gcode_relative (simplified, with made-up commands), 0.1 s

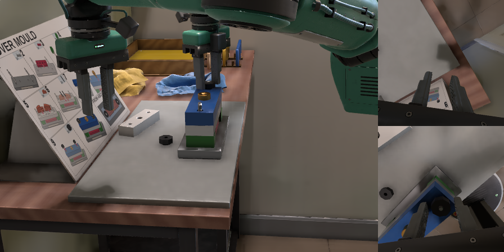R 431 102 976, -2 0 -100, -32 -95 1, 43. L 480 468 1024, 0 0 -100, 44 90 0, 30. Base. Camera -40 1187 1298, 41 -85 -34, -91 -42 -3

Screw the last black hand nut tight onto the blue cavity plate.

T1 G91 G1 X-0.2 Y-1.4 Z8.0
T2 G91 G1 X-0.2 Y-7.2 Z-1.0 A0.0 B0.0 C1.0 S29.7
